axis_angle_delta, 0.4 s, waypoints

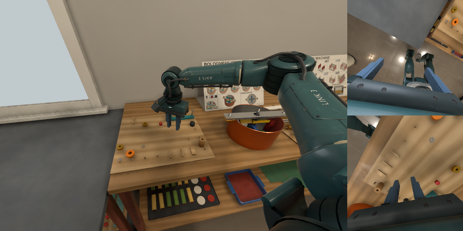R 503 -210 111, 0 -1 -100, 78 62 -1, 31. L 291 248 310, 0 0 -100, 0 -100 0, 110. Base. Head -24 36. Camera 109 -36 478, 74 -33 -59, -41 -91 0

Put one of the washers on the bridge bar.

right position: 3.4 13.6 -5.5; rotation: 0.02 0.00 1.00 17.0
left position: 0.0 0.0 0.0; rotation: -0.92 0.38 -0.08 0.1
base: 0.0 0.0 0.0
head: -0.1 0.0
